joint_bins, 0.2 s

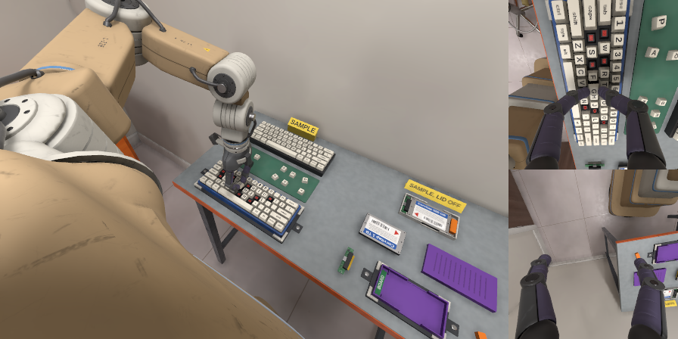R joints -24 132 19 116 -62 28 49, 326 -426 220, 0 0 -100, 0 100 0, 126, tips 0 -74 146, 0 74 147. L joints 99 61 -116 124 -72 -8 -17, 292 366 57, 0 0 -100, 98 21 0, 11, tips 0 15 146, 0 -12 146. Torso joints 554. Base. Head 48 50. Camera 69 57 569, 43 48 -77, 74 -67 0

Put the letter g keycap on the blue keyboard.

128 128 128 128 128 128 128 255 128 128 128 128 128 128 125 127 127 127 130 126 129 0 128 128 128 128 128 128 128 128 128 128 128 128
